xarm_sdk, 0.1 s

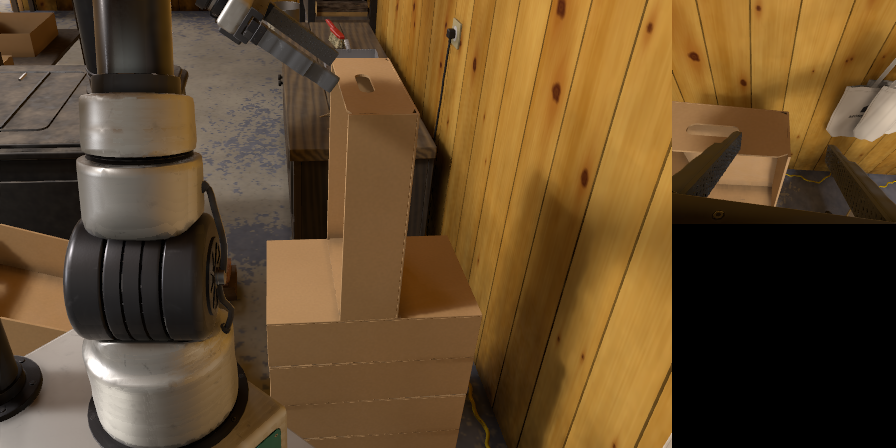R 465 169 1136, 52 -64 -57, -77 -64 1, 109. Camera -213 -390 1426, 66 52 -54, 63 -77 3
arm.set_servo_cartesian([465.3, 168.6, 1136.4, 179.0, -55.5, -49.3])
arm.set_gripper_position(724)

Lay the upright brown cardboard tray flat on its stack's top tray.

arm.set_servo_cartesian([444.1, 204.1, 1088.4, 187.8, -55.4, -54.6])
arm.set_gripper_position(697)
